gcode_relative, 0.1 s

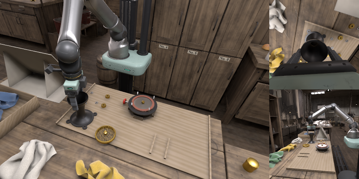R 609 78 131, 0 0 -100, -92 -40 0, 89. Camera 1011 461 610, -74 -24 -62, -36 93 6

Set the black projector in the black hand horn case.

G91 G1 X0.0 Y0.0 Z0.0 A0.0 B0.0 C0.0 S49.2
